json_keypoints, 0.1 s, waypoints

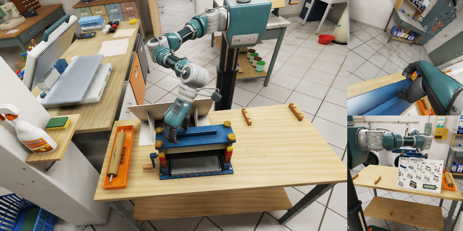R 666 -344 1110, 2 -3 -100, 74 -67 4, 43, tips 15 18 125, 24 76 125, 6 76 125, -10 40 66, -22 39 59. Base. Camera 1078 -307 1630, -70 -8 -71, -2 99 -10
{"arm": {"points": [663.0, -341.3, 1229.8, 642.4, -323.2, 1108.8, 689.3, -365.6, 1111.0], "thumb": [14.7, 17.8, 124.7], "index": [24.2, 75.9, 125.3], "middle": [6.5, 76.2, 125.2], "ring": [-10.1, 40.1, 65.7], "little": [-21.7, 39.0, 59.1]}, "base": [0.0, 0.0, 0.000]}

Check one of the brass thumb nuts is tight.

{"arm": {"points": [663.5, -273.5, 1230.3, 635.3, -269.2, 1109.6, 697.4, -279.4, 1111.1], "thumb": [15.0, 17.8, 123.8], "middle": [6.4, 76.2, 125.1], "ring": [-10.2, 40.3, 64.7], "little": [-21.0, 38.2, 58.0]}, "base": [0.0, 0.0, 0.001]}
